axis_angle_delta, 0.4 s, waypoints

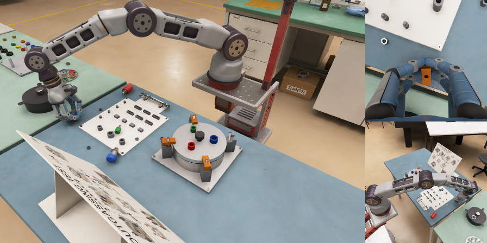R 904 -334 21, -11 25 -96, 93 37 -1, 0, tips 18 -8 143, 18 4 141, -18 15 146, -18 -15 146. Base. Camera 1277 475 665, -62 -45 -64, -60 80 2

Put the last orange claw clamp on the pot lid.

position: -1.1 2.9 2.9; rotation: -0.25 -0.36 0.90 1.1; thumb: 0.0 -0.4 0.2; index: 0.0 0.5 0.2; middle: 0.0 -0.7 -0.2; ring: 0.0 0.7 -0.2
base: 0.0 0.0 0.0
